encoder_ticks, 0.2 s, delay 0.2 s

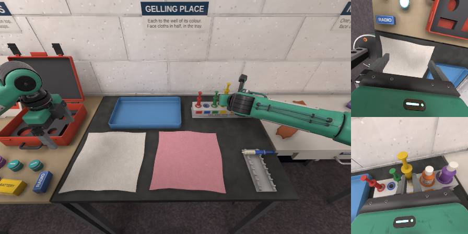R joints 77 48 -91 102 20 -57 -100, 751 -241 919, 86 -1 -51, -1 -100 0, 16. L joints 54 67 -42 115 84 -108 -48, 495 393 966, 0 0 -100, 100 1 0, 110. Torso joints 591. Base. Head 0 44. Camera 137 1 1386, 72 0 -70, 0 -100 0
2926,2589,1008,3214,2279,1403,908,16,2662,2812,1566,3361,3000,823,1505,110,591,0,0,2048,2049,2550

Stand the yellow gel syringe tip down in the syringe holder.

2921,2578,1007,3184,2274,1429,901,11,2662,2812,1566,3361,3000,823,1505,110,591,0,0,2048,2049,2549
